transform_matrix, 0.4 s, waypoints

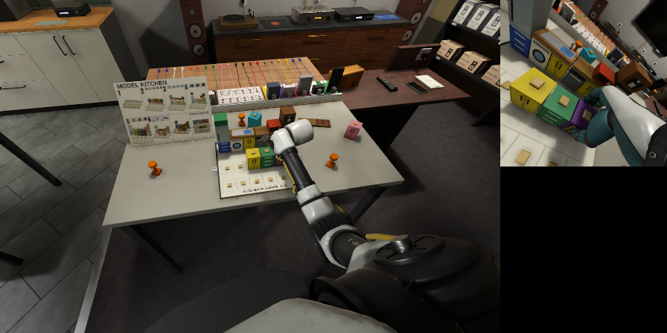R 548 -386 74, 0 0 -100, 97 -26 0, 45, tips 16 18 124, 23 78 125, 7 78 125, -10 43 56, -22 41 51. Base. Head -24 50. Camera 61 -35 695, 58 -26 -77, -41 -91 0
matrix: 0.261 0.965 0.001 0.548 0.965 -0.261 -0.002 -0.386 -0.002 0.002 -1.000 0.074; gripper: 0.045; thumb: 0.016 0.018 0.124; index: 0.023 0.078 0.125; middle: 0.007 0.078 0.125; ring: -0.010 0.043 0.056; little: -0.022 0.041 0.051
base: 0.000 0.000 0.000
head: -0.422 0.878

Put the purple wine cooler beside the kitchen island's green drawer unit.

matrix: 0.254 0.967 0.002 0.549 0.967 -0.254 -0.004 -0.386 -0.003 0.003 -1.000 0.075; gripper: 0.032; thumb: 0.016 0.017 0.124; index: 0.023 0.079 0.125; middle: 0.007 0.079 0.125
